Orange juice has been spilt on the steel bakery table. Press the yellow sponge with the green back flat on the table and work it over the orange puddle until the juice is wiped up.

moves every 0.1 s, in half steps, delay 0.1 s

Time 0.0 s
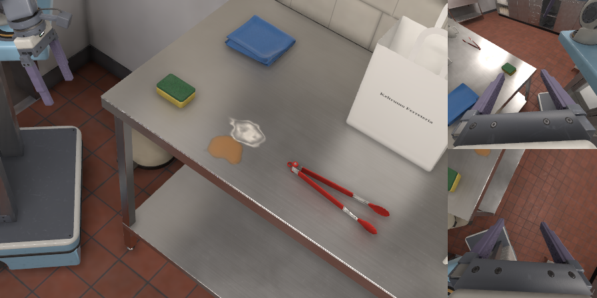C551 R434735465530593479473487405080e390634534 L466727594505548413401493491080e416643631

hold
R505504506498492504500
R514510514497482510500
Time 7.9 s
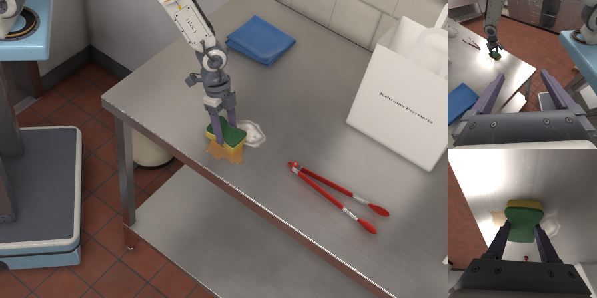C551 R533799493524595481560500580048e469684513 L466727594505548413401493491080e416643631

R563504444
R533504443
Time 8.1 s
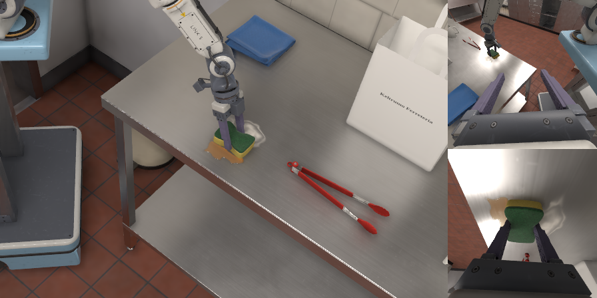C551 R538799489524595481560500580048e470688511 L466727594505548413401493491080e416643631

R496504447
R460504473
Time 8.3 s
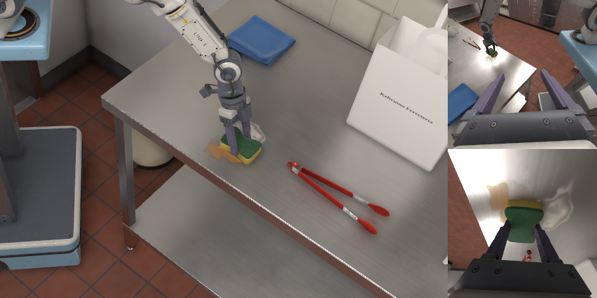C551 R540799484525595481560500580048e470690508 L466727594505548413401493491080e416643631

R439504507
R428504535
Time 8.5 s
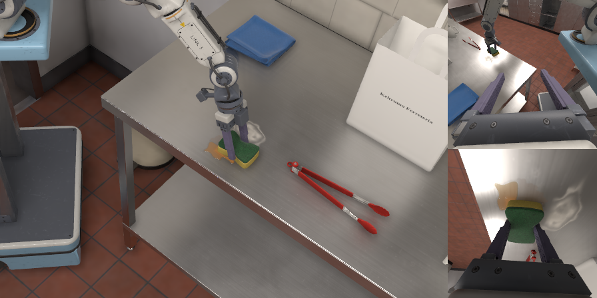C551 R536799483525595481560500580048e469687507 L466727594505548413401493491080e416643631

R424504546
R422504534
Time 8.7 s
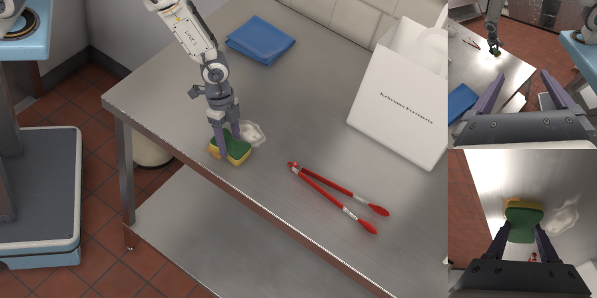C551 R530799487525595481560500580048e468683509 L466727594505548413401493491080e416643631

R427504515
R455504485
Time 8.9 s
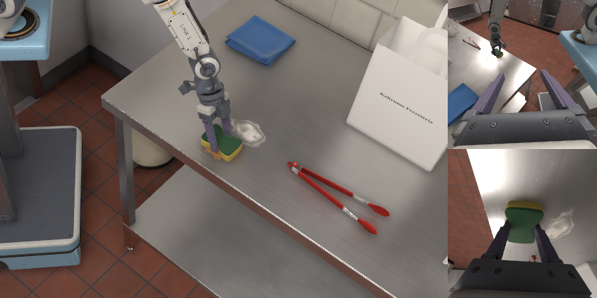C551 R524799489525595481560500580048e466679510 L466727594505548413401493491080e416643631

R492504461
R529504446
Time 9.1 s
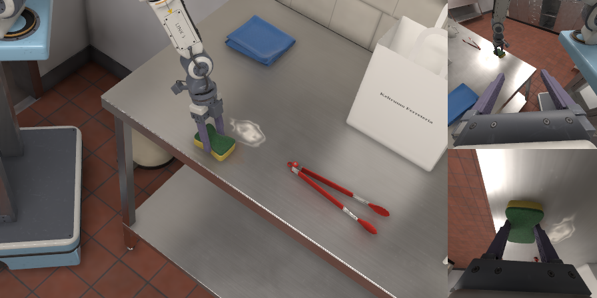C551 R522799486525595481560500580048e466679508 L466727594505548413401493491080e416643631

R551504442
R565504443
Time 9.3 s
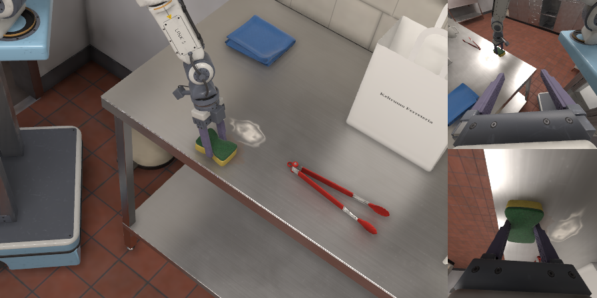C551 R526799481525595481560500580048e466681506 L466727594505548413401493491080e416643631

R567502446
R561490454
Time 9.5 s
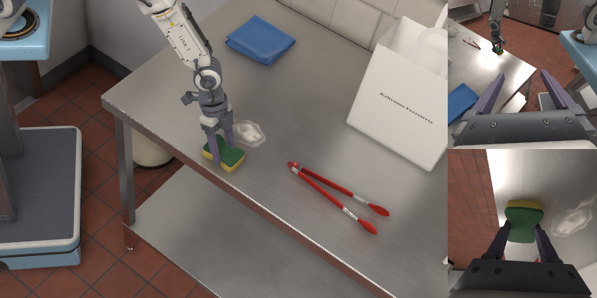C551 R531799477524595481560500580048e468686503 L466727594505548413401493491080e416643631

R547474463
R533454474
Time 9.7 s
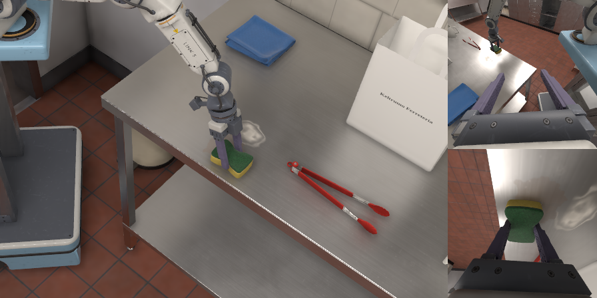C551 R536798473524595481560500580048e468688502 L466727594505548413401493491080e416643631

R523442484
R514446492
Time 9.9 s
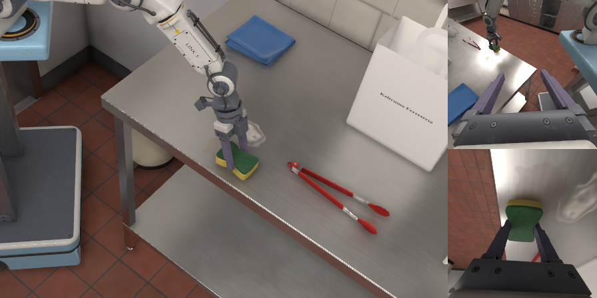C551 R538794472524595481560500580048e468687501 L466727594505548413401493491080e416643631

R506460495
R503476498
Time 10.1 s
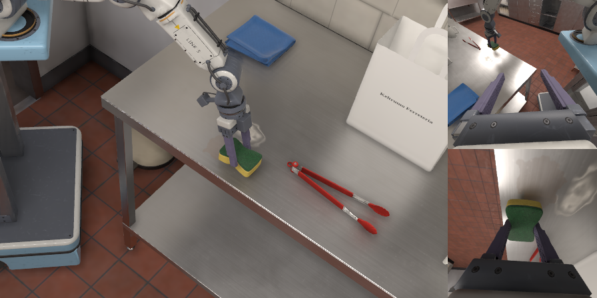C551 R539790471525595481560500580048e467686502 L466727594505548413401493491080e416643631

hold
hold
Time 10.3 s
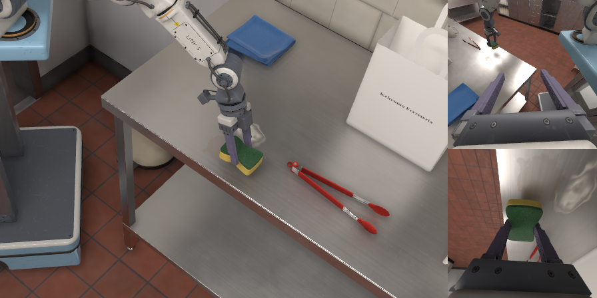C551 R539789471524595481560500580048e467685502 L466727594505548413401493491080e416643631

hold
R500498500
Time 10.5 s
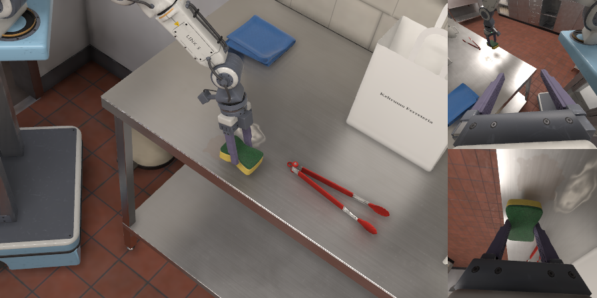C551 R539789471524595481560500580048e467685502 L466727594505548413401493491080e416643631

hold
R485498520
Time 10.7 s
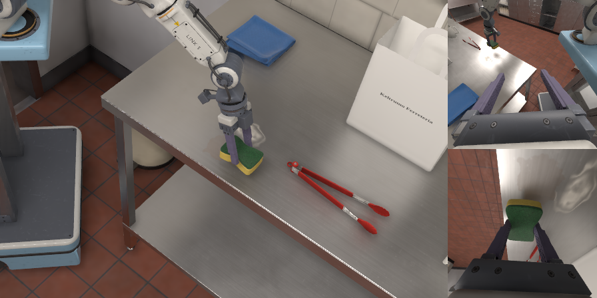C551 R539788471525595481560500580048e467685502 L466727594505548413401493491080e416643631

R461498554
R438498586
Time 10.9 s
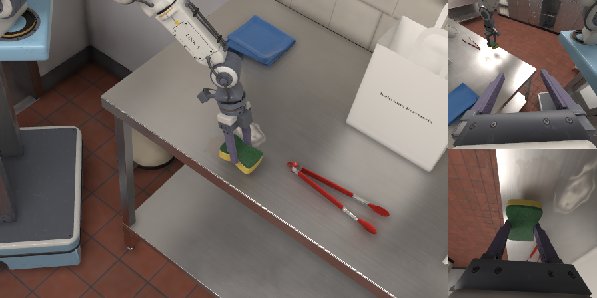C551 R537788474525595481560500580048e466682503 L466727594505548413401493491080e416643631

R424498604
R421498609
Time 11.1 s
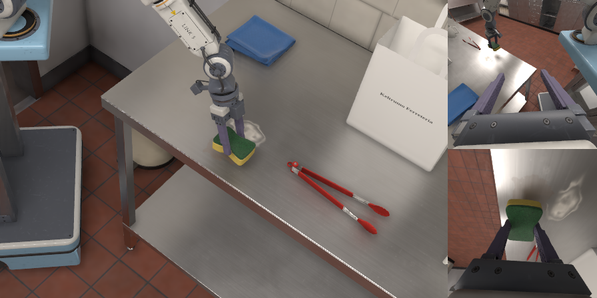C551 R531788482525595481560500580048e464676507 L466727594505548413401493491080e416643631

R419498611
R418498612
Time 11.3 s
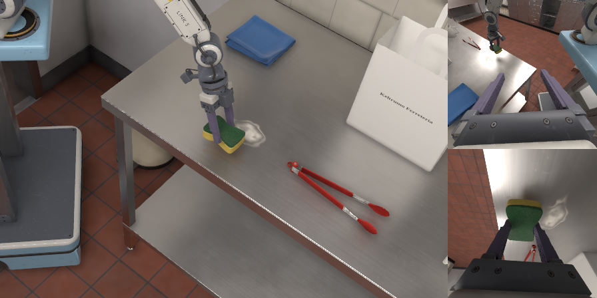C551 R525788491525595481560500580048e462671512 L466727594505548413401493491080e416643631

R418498612
R418498612
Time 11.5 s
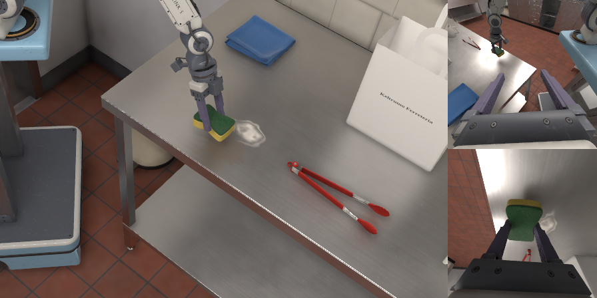C551 R518788501525595481560500580048e460667518 L466727594505548413401493491080e416643631

R418500612
R418502612
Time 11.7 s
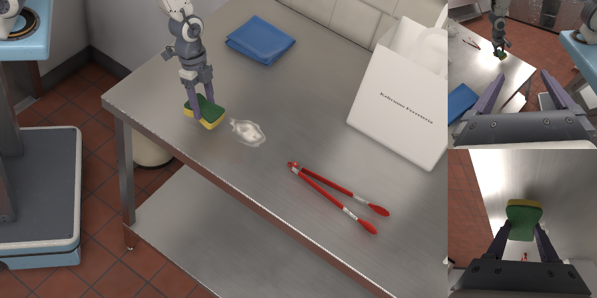C551 R511788510525595481560500580048e458664523 L466727594505548413401493491080e416643631

R418506612
R423518602
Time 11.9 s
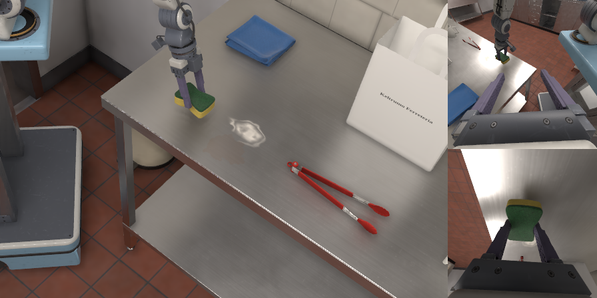C551 R505788519525595481560500580048e456662529 L466727594505548413401493491080e416643631

R436534587
R453546563
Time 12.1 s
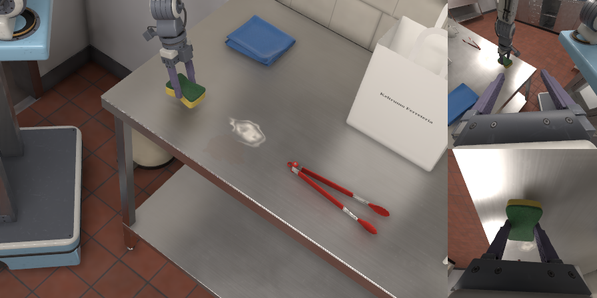C551 R499790527525595481560500580048e455662535 L466727594505548413401493491080e416643631

R470550539
R483544521
